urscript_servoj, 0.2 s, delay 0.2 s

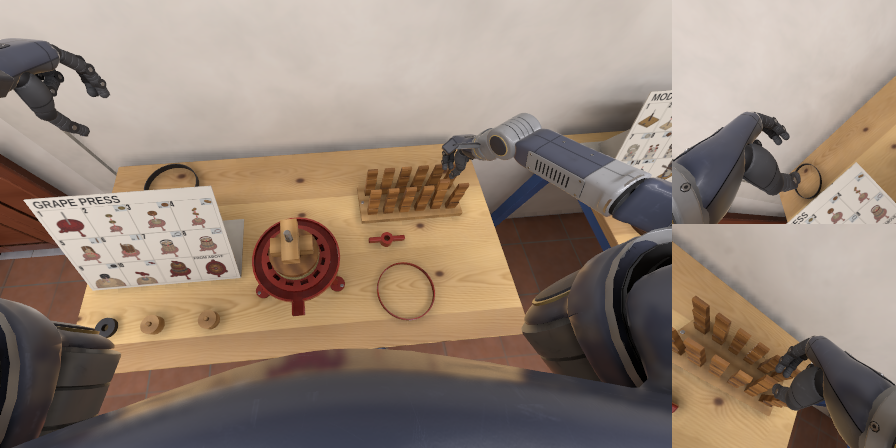R joints 66 69 -108 77 60 -41 24, 524 -351 196, -14 0 -99, 99 2 -14, 16, tips 15 31 124, 24 62 125, 7 62 125, -10 41 65, -21 40 59. L joints 78 68 -53 110 72 -84 6, 471 338 516, 17 -4 -98, -96 21 -17, 52, tips 15 -13 124, 24 -80 126, 6 -80 125, -10 -40 66, -21 -39 60. Torso joints 805. Base. Head -5 65. Camera 94 -5 844, 42 -4 -91, -9 -100 0
servoj([1.1545, 1.1986, -1.8936, 1.3518, 1.0400, -0.7131, 0.4258]) # right
rq_move(212) # right
set_thumb([0.015, 0.031, 0.124]) # right
set_index([0.024, 0.062, 0.125]) # right
set_middle([0.007, 0.062, 0.125]) # right
set_ring([-0.010, 0.041, 0.065]) # right
set_little([-0.021, 0.040, 0.059]) # right
servoj([1.3583, 1.1874, -0.9267, 1.9240, 1.2517, -1.4632, 0.1091]) # left
rq_move(117) # left
set_thumb([0.015, -0.013, 0.124]) # left
set_index([0.024, -0.080, 0.126]) # left
set_middle([0.006, -0.080, 0.125]) # left
set_ring([-0.010, -0.040, 0.066]) # left
set_little([-0.021, -0.039, 0.060]) # left
set_torso([0.805])
set_base([0.000, 0.000, 0.0000])
set_head([-0.0886, 1.1350])

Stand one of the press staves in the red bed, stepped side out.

servoj([1.1147, 1.1466, -1.9045, 1.2539, 1.0265, -0.6798, 0.4201]) # right
rq_move(198) # right
set_thumb([0.015, 0.028, 0.124]) # right
set_index([0.024, 0.065, 0.125]) # right
set_middle([0.007, 0.065, 0.125]) # right
set_ring([-0.010, 0.040, 0.066]) # right
set_little([-0.021, 0.039, 0.060]) # right
servoj([1.3604, 1.1840, -0.9286, 1.9261, 1.2503, -1.4621, 0.1078]) # left
rq_move(116) # left
set_torso([0.806])
set_base([0.000, 0.000, -0.0003])
